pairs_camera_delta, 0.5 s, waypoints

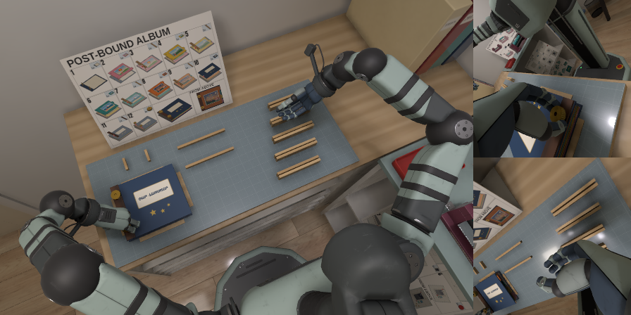R 119 -130 873, -87 47 11, 18 11 98, 17, tips 13 24 104, 17 54 105, 3 54 105, -11 55 102. L -303 190 879, -1 37 93, -100 -5 1, 22, tips 11 -24 104, 20 -58 105, 5 -58 106, -9 -36 47. Base. Camera 952, 1 -37 -93

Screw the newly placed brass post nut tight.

R: position x=+1 y=+0 z=+0 rotation rx=-0.4 ry=+0.5 rz=-0.2 grip=-1 thumb thumb_x=+0 thumb_y=+0 thumb_z=+0 index index_x=+1 index_y=+1 index_z=+0 middle middle_x=+0 middle_y=+0 middle_z=+0 ring ring_x=-1 ring_y=+0 ring_z=+1 | L: position x=+1 y=-1 z=+0 rotation rx=+0.3 ry=-23.5 rz=-58.6 grip=+5 thumb thumb_x=+1 thumb_y=+4 thumb_z=+0 index index_x=+0 index_y=-2 index_z=+0 middle middle_x=+0 middle_y=-1 middle_z=-1 ring ring_x=+0 ring_y=+0 ring_z=+1 | base forward=+0 left=+0 turn_left=+0.0
